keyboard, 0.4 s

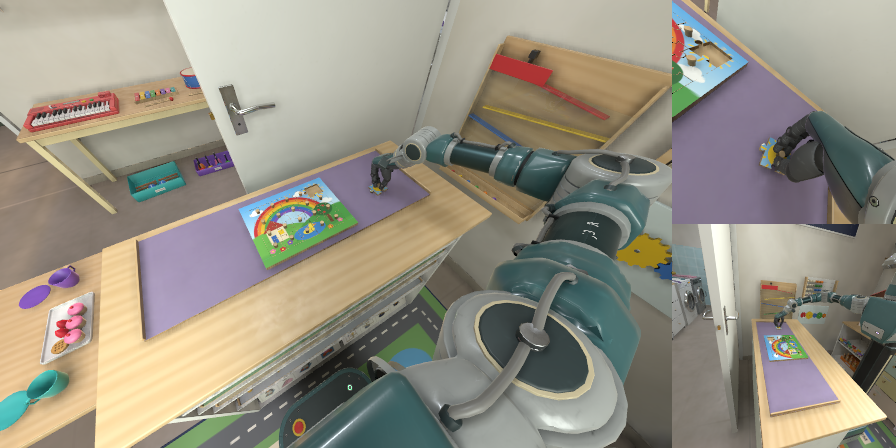R 144 509 573, 0 100 -1, -52 1 85, 4, tips 15 36 124, 24 54 126, 6 56 125, -10 40 64, -21 39 58. Base. Camera 539, 0 78 62, 100 0 0

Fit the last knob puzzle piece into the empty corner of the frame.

> a15 r29 s2 x4 ring 0 1 -3 little -1 2 -1
